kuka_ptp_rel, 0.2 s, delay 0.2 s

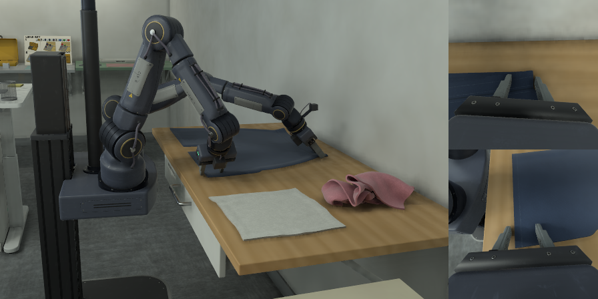R joints -25 23 -65 118 38 72 -155, 329 -244 887, 0 65 -76, 100 8 6, 52. L joints -31 78 -5 32 -44 48 45, 751 -100 887, 67 2 -74, -2 -100 -5, 49. Torso joints 436. Base. Camera 53 -1580 1354, 22 93 -28, 97 -22 3

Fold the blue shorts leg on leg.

R: PTP_REL {A1 0.29, A2 0.34, A3 0.35, A4 -0.40, A5 0.24, A6 0.23, A7 0.00}
R: GRIP(47.1)
L: PTP_REL {A1 0.07, A2 -0.58, A3 -0.17, A4 1.06, A5 -0.08, A6 -0.51, A7 0.21}
L: GRIP(44.7)
